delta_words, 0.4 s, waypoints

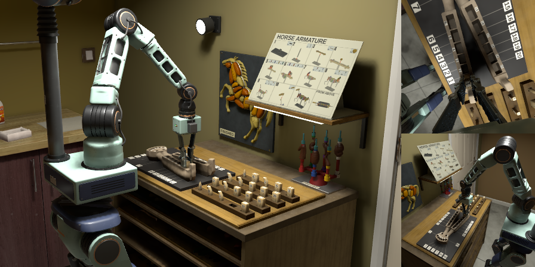R -50 670 1959, -1 100 0, 85 0 53, 16. Base. Camera 767, 0 27 96, 100 -1 0

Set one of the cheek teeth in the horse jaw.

R tipaway 0 open 12 B500500500
